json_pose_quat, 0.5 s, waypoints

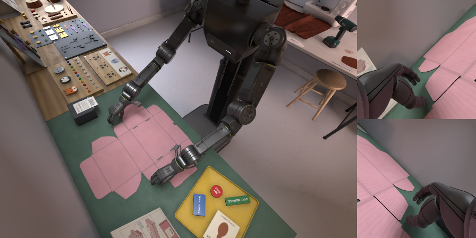R 715 -150 808, 37 5 -93, 92 12 37, 35, tips 13 15 104, 20 63 105, 5 63 105, -8 34 56, -18 33 50. L 717 254 807, 37 -6 -93, -92 14 -37, 35, tips 13 -16 104, 20 -63 106, 5 -63 105, -8 -34 56, -18 -33 50. Base. Camera 807 465 1629, -38 -42 -83, -77 63 4
{"right": {"position": [0.715, -0.150, 0.808], "rotation": [0.122, 0.646, 0.740, 0.144], "gripper": 0.035, "thumb": [0.013, 0.015, 0.104], "index": [0.020, 0.063, 0.105], "middle": [0.005, 0.063, 0.105], "ring": [-0.008, 0.034, 0.056], "little": [-0.018, 0.033, 0.050]}, "left": {"position": [0.717, 0.254, 0.807], "rotation": [0.122, -0.640, 0.744, -0.147], "gripper": 0.035, "thumb": [0.013, -0.016, 0.104], "index": [0.020, -0.063, 0.106], "middle": [0.005, -0.063, 0.105], "ring": [-0.008, -0.034, 0.056], "little": [-0.018, -0.033, 0.050]}, "base": [0.000, 0.000, 0.000]}

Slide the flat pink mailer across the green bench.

{"right": {"position": [0.714, -0.150, 0.797], "rotation": [0.123, 0.646, 0.739, 0.144], "thumb": [0.013, 0.016, 0.104], "index": [0.020, 0.064, 0.105], "middle": [0.005, 0.062, 0.104], "ring": [-0.008, 0.034, 0.055]}, "left": {"position": [0.716, 0.255, 0.796], "rotation": [0.125, -0.644, 0.740, -0.146], "thumb": [0.013, -0.017, 0.104], "index": [0.020, -0.064, 0.105], "middle": [0.005, -0.062, 0.104], "ring": [-0.008, -0.033, 0.056], "little": [-0.018, -0.032, 0.050]}}
